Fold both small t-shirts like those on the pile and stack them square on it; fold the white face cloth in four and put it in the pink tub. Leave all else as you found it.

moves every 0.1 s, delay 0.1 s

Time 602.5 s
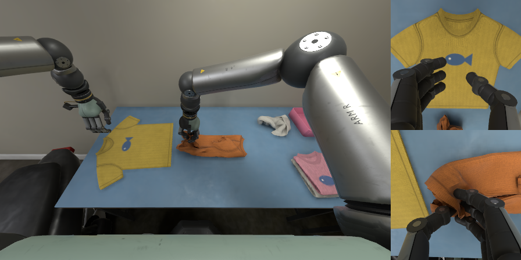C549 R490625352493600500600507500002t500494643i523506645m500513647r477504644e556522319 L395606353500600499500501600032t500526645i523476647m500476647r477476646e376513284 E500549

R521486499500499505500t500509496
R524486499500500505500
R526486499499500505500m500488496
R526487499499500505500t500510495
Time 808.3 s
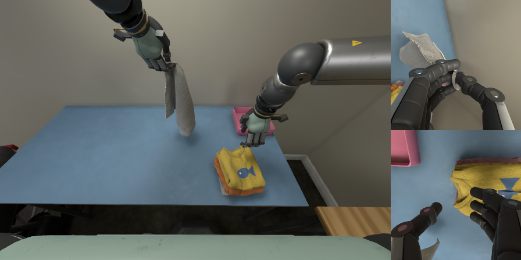C549 R548600333499599514510514401044t500468645i523531646m500531646r477530646e612509290 L474542367522577560527436572000t500506643i523497644m500488647r477495645e394494288 E500549

hold
hold
hold
hold
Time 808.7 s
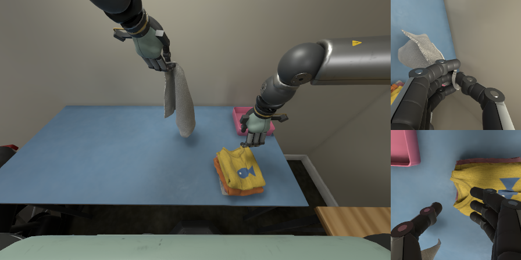C549 R548600333499599514510514401044t500468645i523531646m500531646r477530646e612509290 L474542367522577560527436572000t500506643i523497644m500488647r477495645e394494288 E500549

hold
hold
hold
hold
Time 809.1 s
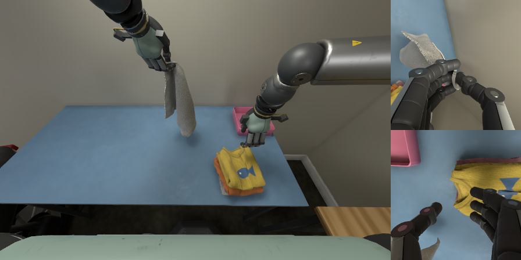C549 R548600333499599514510514401044t500468645i523531646m500531646r477530646e612509290 L474542367522577560527436572000t500506643i523497644m500488647r477495645e394494288 E500549

hold
hold
hold
hold
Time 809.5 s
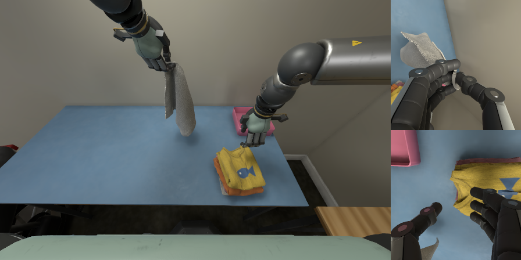C549 R548600333499599514510514401044t500468645i523531646m500531646r477530646e612509290 L474542367522577560527436572000t500506643i523497644m500488647r477495645e394494288 E500549

hold
hold
hold
hold
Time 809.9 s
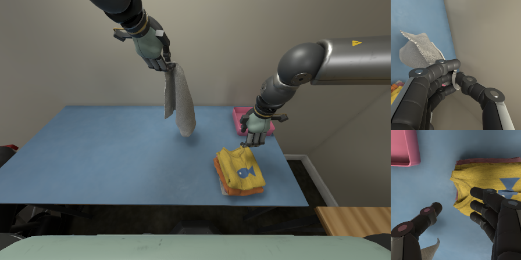C549 R548600333499599514510514401044t500468645i523531646m500531646r477530646e612509290 L474542367522577560527436572000t500506643i523497644m500488647r477495645e394494288 E500549

hold
hold
hold
hold
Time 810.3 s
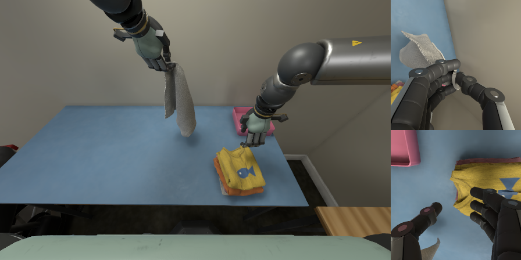C549 R548600333499599514510514401044t500468645i523531646m500531646r477530646e612509290 L474542367522577560527436572000t500506643i523497644m500488647r477495645e394494288 E500549

hold
hold
hold
hold
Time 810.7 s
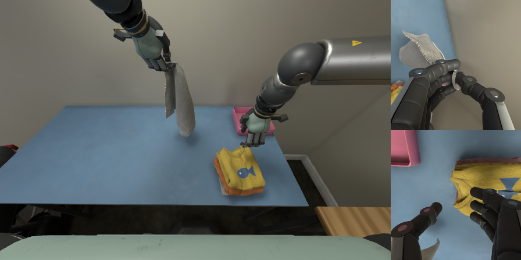C549 R548600333499599514510514401044t500468645i523531646m500531646r477530646e612509290 L474542367522577560527436572000t500506643i523497644m500488647r477495645e394494288 E500549

R499499501499500503500t500499500r500501500
R498499503499500507500i500501500m500501500
R497500505499500508500
R496500507499500508500t500498500r500501500
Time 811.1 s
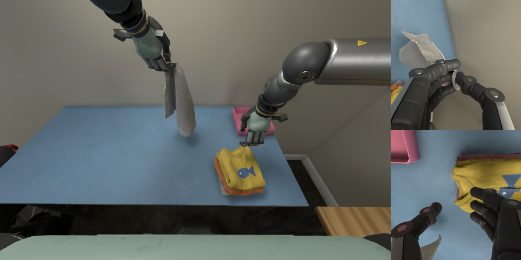C549 R548600334493599513509513401045t500468645i523531646m500531646r477531646e615511288 L474542367522577560527436572000t500506643i523497644m500488647r477495645e394494288 E500549

R495499508499501508500
R495499508499501507500i500501500m500501500r500501500 L500500499
R494499510499500507500r500501500
R493500511499500508500t500499500i500501500m500501500r500501500
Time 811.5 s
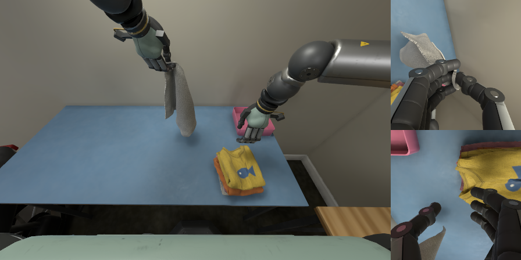C549 R545600338482598511507512401047t500467645i523532646m500532646r477532646e618515287 L474542367522577560527436572000t500506643i523497644m500488647r477495645e394495288 E500549

R492500512499500508500r500501500
R492499512499500508500t500499500i500501500m500501500r500501500
R492499512499501508500t500499500r500501500
R491499513499501508500t500498500i500502500m500502500r500502500
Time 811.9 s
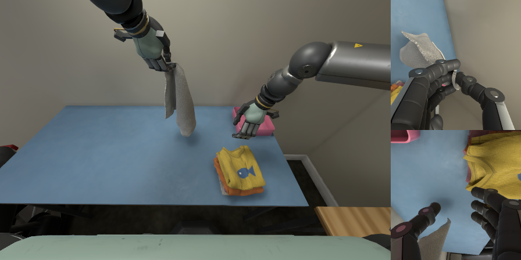C549 R541600344470595509505511401048t500466645i523532646m500532646r477532646e619518288 L474542367522577560527436572000t500506643i523497644m500488647r477495645e394494288 E500549

R491500514499500508500r500501500
R491500514499500508500r500501500
R490500514499500508500r500501500
R490499515499500508500t500499500m500501500
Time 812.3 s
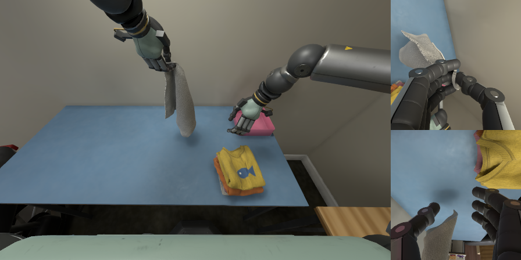C549 R537600350458591507504509400051t500465645i523534646m500534646r477533646e619522290 L474542367522577560527436572000t500506643i523497644m500488647r477495645e394494288 E500549

R490499515499500508500r500501500
R490500514499501507500t500499500i500501500m500501500r500501500
R490500514499501507500t500499500e494505508
R491500514499500508500t500498500i500502500m500501500r500501500e494505508 Le501498498
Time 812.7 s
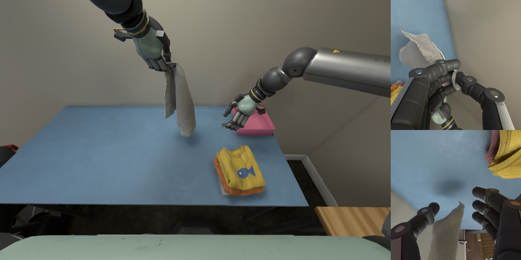C549 R533600357448586505502507400052t500464645i523534646m500534646r477534646e617526293 L474542367522577560527436572000t500506643i523497644m500488647r477495645e394494288 E500549

R491500514499500508500r500501500
R491500513499501508500m500502500r500502500
R492499513499501508500
R492500513499500508500t500499500i500501500
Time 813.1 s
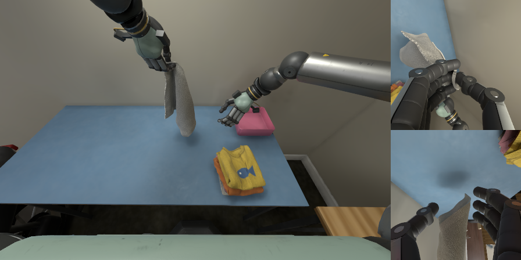C549 R528600364438579503501505400055t500463645i523536646m500535646r477535646e615528296 L474542367522577560527436572000t500506643i523497644m500488647r477495645e394494287 E500549

R492500512499500508500
R492500511499501508500t500499500i500501500r500501500
R493500509499501508500t500499500
R494499508499500508500t500498500i500501500m500501500r500501500
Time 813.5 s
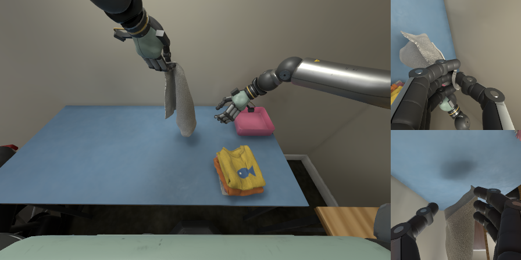C549 R525600369429571502500503400056t500462645i523536646m500536646r477536646e614533299 L474542366522577560527436572000t500506643i523497644m500488647r477495645e394494287 E500549

R495499508499500508500
R495500507499500508500i500502500m500502500r500501500
R496500506499501508500
R497500504499501507500r500501500
